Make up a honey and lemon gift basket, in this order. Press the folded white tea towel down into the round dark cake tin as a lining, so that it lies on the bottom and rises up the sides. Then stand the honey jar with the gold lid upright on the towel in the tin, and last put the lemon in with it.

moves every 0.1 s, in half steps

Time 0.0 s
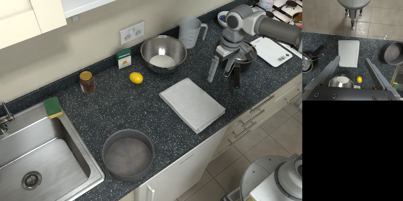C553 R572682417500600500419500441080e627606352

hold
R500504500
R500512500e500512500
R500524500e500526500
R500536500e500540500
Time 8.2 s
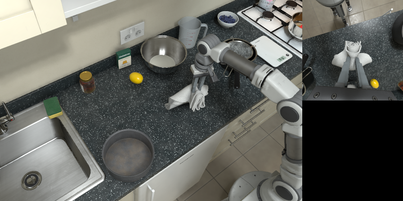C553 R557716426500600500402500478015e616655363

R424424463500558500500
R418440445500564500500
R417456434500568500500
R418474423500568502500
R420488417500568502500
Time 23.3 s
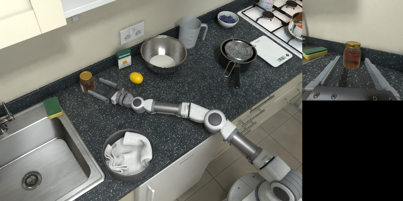C553 R443751459415507551552500586079e579735399

R469496513505506506500
R477498512502502504500
R483498510
R490498503502500502500
hold
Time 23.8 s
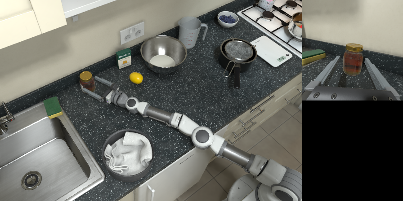C553 R438751461415504553553499585079e566744384

hold
hold
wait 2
R500502502500500500491
R502502504498500500475
hold
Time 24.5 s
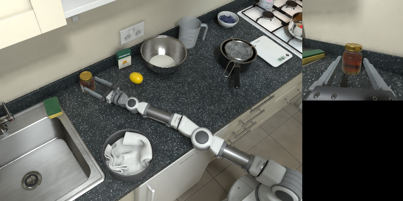C553 R438751462415504553553500585062e565745383

R502498502500502500500
hold
hold
R504496500
R512496495500500500490
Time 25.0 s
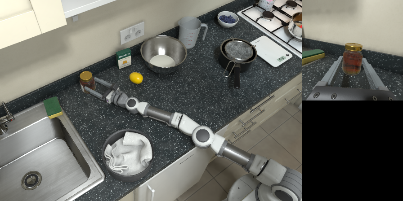C553 R439751461416504553554500584061e567743386

R523494488
R530494479
R536494474
R540494474
R546494472
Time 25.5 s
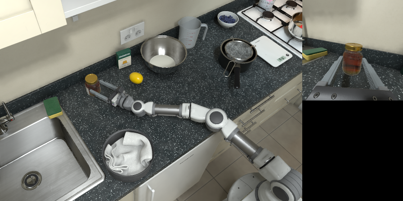C553 R446751457416505554554500584061e582734402

R548494471
R545494470
R540496474
R532496477
R525498484
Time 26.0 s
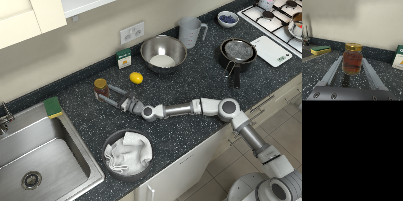C553 R457751450416505553554500584061e594728410

R515498489
R510498495
R504498498
hold
hold
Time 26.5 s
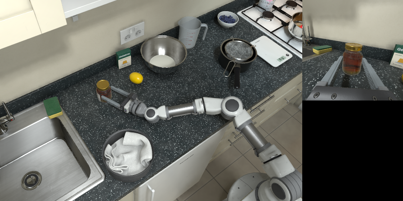C553 R460751448416505553553500585061e597727411

hold
hold
R500496500
hold
hold
R500496500502500502519
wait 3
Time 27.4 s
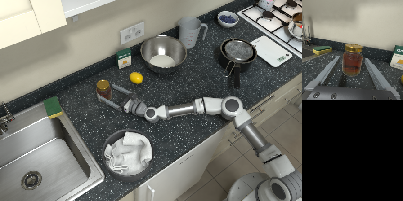C553 R460750448416504553553499585080e597727411

R500494498493502493500
R500476498486506481500
R498460500479510472500
R496460504477512468500e471410449
R491470507477512468500e463442449
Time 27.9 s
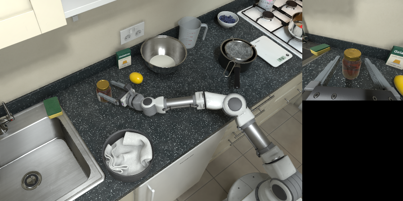C553 R459743449422527557559500581080e593712404

R483484512477512470500e449476451
R477496516479510472500e437502450
R475504516482508476500e433528452
R481508512486504483460e444534463
R490506503493502491460e470522479
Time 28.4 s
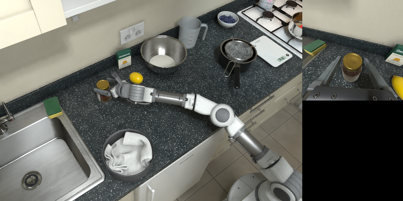C553 R454743453434550556564500577066e579713393

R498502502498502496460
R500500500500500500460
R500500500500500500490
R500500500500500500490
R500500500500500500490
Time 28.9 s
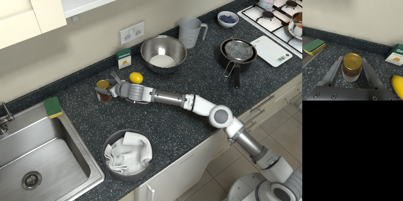C553 R454743453434550556565500576058e577714392

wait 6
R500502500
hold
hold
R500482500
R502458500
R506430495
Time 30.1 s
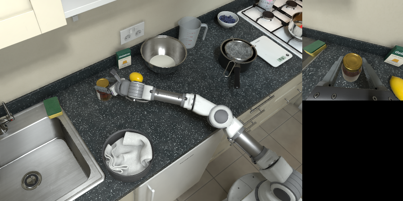C553 R454738453434551556564500576059e577714391

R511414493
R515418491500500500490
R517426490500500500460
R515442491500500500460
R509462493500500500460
